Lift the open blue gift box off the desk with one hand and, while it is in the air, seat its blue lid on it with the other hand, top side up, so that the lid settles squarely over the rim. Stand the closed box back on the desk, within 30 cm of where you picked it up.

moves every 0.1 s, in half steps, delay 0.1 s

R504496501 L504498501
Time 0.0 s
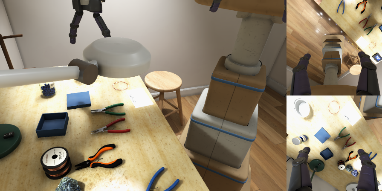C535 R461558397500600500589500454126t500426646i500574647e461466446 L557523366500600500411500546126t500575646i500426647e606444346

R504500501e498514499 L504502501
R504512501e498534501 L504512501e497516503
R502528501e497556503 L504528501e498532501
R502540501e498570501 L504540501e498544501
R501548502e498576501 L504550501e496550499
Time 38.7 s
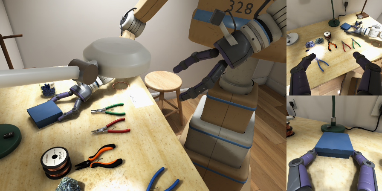C535 R425617386435528429427500568078t500451645i500546647e490562474 L522557346424565501503502600102t500560646i500441646e622485326

Rt500487500i500517499
Rt500486500i500517499
Rt500489499i500513498
Rt500493499i500508499
hold
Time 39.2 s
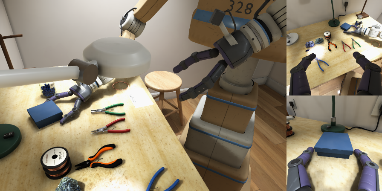C535 R425617386435528429427500568113t500434646i500564646e490562474 L522557346424565501503502600102t500560646i500441646e622485326

R508494507i500501500
R520484518t500507501i500496501e494486521
R527468529t500514502i500487503
R528448531t500518502i500480503
R524438526t500514501i500481502 L504498501
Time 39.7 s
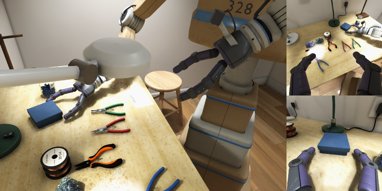C535 R429612391435528430427500568094t500445647i500556648e488557481 L522557346424565501503502600102t500560646i500441646e622485326

R520436518t500492499i500503499
R514444515t500491499i500510498
R515452513t500491499
R512466510
R507482506
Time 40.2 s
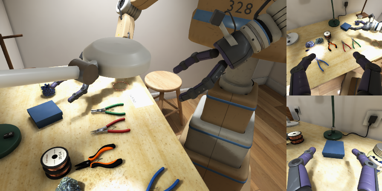C535 R433600394435528430427500568101t500441646i500558647e485548488 L522557345424565501503502600102t500560646i500441646e622485326

hold
R502496501
hold
hold
hold
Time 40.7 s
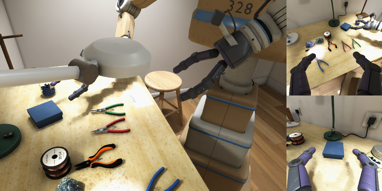C535 R433599395435528430427500568102t500440646i500559647e485547489 L522557346424565501503502600102t500560646i500441646e622485326

hold
hold
hold
hold
hold
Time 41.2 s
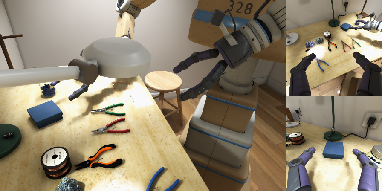C535 R433599395435528430427500568102t500440646i500559647e485547489 L522557346424565501503502600102t500560646i500441646e622485326

done
